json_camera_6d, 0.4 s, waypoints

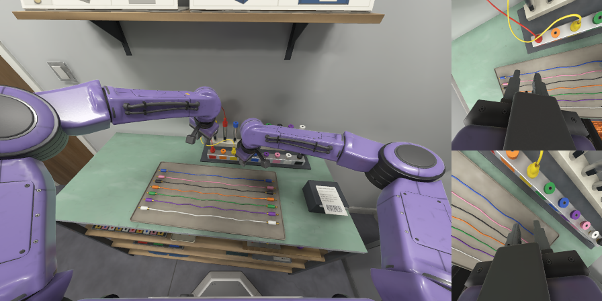R 86 43 655, 0 47 88, 71 -62 33, 28. L -93 -47 610, -18 41 89, 80 59 -11, 28. Base. Head 0 46. Camera 619, 0 -70 -72
{"right": {"position": [0.086, 0.043, 0.655], "rotation": [-0.702, -0.628, 0.337, 0.713, -0.618, 0.333], "gripper": 0.028}, "left": {"position": [-0.093, -0.047, 0.610], "rotation": [0.572, -0.693, 0.439, 0.800, 0.590, -0.110], "gripper": 0.028}, "base": [0.000, 0.000, 0.000], "head": [-0.001, 0.801]}

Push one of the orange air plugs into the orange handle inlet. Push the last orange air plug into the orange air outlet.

{"right": {"position": [0.117, 0.080, 0.626], "rotation": [-0.821, -0.249, 0.514, 0.498, -0.754, 0.429], "gripper": 0.029}, "left": {"position": [-0.162, 0.008, 0.607], "rotation": [0.770, -0.275, 0.576, 0.509, 0.809, -0.294], "gripper": 0.028}, "base": [0.000, 0.000, 0.000], "head": [-0.002, 0.801]}
